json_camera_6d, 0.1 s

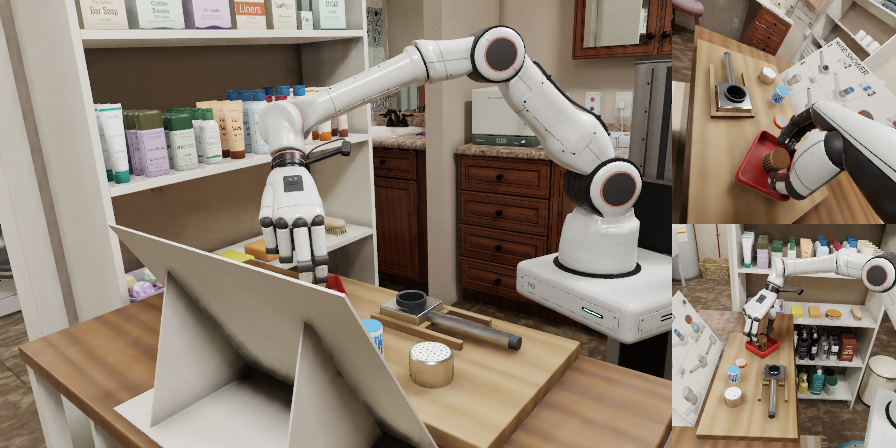R -44 90 978, 6 96 28, 11 28 -95, 54, tips 21 29 177, 34 103 178, 9 104 178, -14 59 85, -31 57 77. Base. Camera 446, -6 -96 -28
{"arm": {"position": [-0.044, 0.090, 0.978], "rotation": [0.992, -0.093, 0.090, 0.112, 0.275, -0.955], "gripper": 0.054, "thumb": [0.021, 0.029, 0.177], "index": [0.034, 0.103, 0.178], "middle": [0.009, 0.104, 0.178], "ring": [-0.014, 0.059, 0.085], "little": [-0.031, 0.057, 0.077]}, "base": [0.000, 0.000, 0.000]}

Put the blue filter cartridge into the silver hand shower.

{"arm": {"position": [-0.044, 0.090, 0.978], "rotation": [0.992, -0.092, 0.090, 0.112, 0.275, -0.955], "gripper": 0.055, "thumb": [0.021, 0.028, 0.177], "index": [0.034, 0.103, 0.178], "middle": [0.009, 0.104, 0.178], "ring": [-0.014, 0.059, 0.090], "little": [-0.031, 0.057, 0.082]}, "base": [0.000, 0.000, 0.000]}
